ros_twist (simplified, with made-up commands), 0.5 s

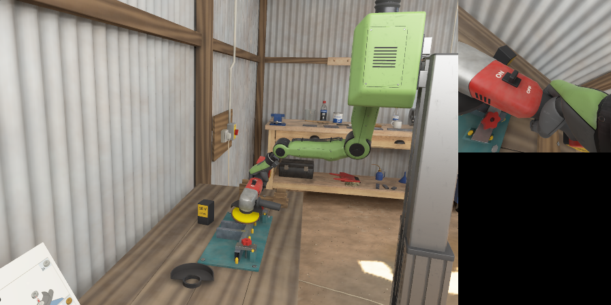R 482 -308 927, -2 -20 -98, 100 -9 0, 1, tips 10 35 122, 20 55 121, 4 49 122, -12 61 120. Base. Camera 70 1144 1405, 35 -91 -21, -93 -36 2

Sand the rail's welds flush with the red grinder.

twist: {linear: {x: -0.005, y: -0.011, z: 0.000}, angular: {x: 0.00, y: 0.00, z: -0.03}}
gripper: {position: 0.000}
thumb: {thumb_x: 0.000, thumb_y: 0.000, thumb_z: 0.000}
index: {index_x: 0.000, index_y: 0.000, index_z: 0.000}
middle: {middle_x: 0.000, middle_y: 0.000, middle_z: 0.000}
ring: {ring_x: 0.000, ring_y: 0.000, ring_z: 0.000}
cmd_vel: {linear: {x: 0.000, y: 0.000}, angular: {z: 0.000}}
